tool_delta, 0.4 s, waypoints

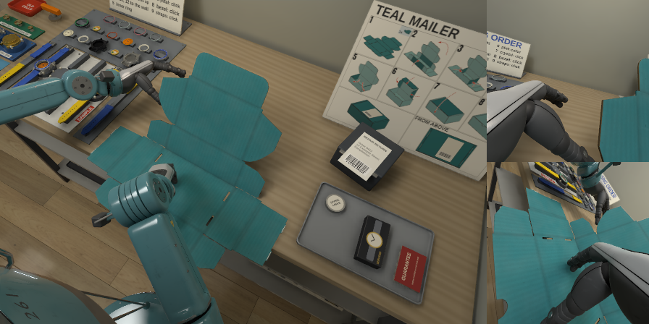R -144 624 277, 11 99 -5, -9 7 99, 96, tips 15 -12 123, 21 103 125, 8 97 127. L -162 584 575, 85 50 -15, -20 6 -98, 96, tips 15 12 123, 21 -106 124, 4 -106 125. Base. Camera 652, 3 86 52, 100 -4 0

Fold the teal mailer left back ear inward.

R483506493498500472500t500501500i500503499m497509498 L479503472514484501500t501500500 B499500500
